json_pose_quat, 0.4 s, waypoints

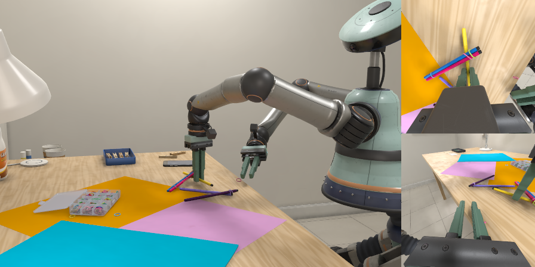R 360 219 34, -21 90 -38, 98 18 -12, 16. L 491 298 24, 0 -1 -100, -44 -90 1, 7. Camera -229 1531 417, 49 -85 -17, -87 -50 0
{"right": {"position": [0.360, 0.219, 0.034], "rotation": [0.458, -0.557, -0.615, -0.320], "gripper": 0.016}, "left": {"position": [0.491, 0.298, 0.024], "rotation": [0.003, 0.974, -0.228, -0.002], "gripper": 0.007}}

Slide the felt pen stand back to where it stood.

{"right": {"position": [0.348, 0.240, 0.039], "rotation": [0.430, -0.632, -0.550, -0.336]}, "left": {"position": [0.494, 0.323, 0.025], "rotation": [0.003, 0.977, -0.212, -0.003], "gripper": 0.000}}
